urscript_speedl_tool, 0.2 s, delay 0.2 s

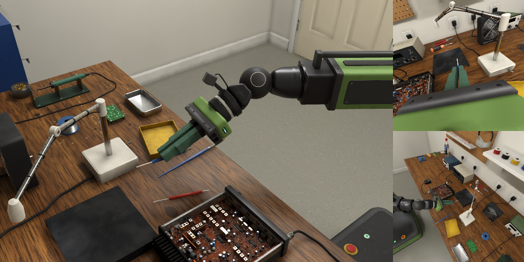R -68 558 659, -79 45 -42, -48 0 88, 6. Camera 669, 0 60 80, 100 0 0

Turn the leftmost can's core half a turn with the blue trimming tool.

speedl(in_tool([0.088, 0.003, -0.047, 0.00, 0.00, 0.00]), a=5)
rq_move(255)
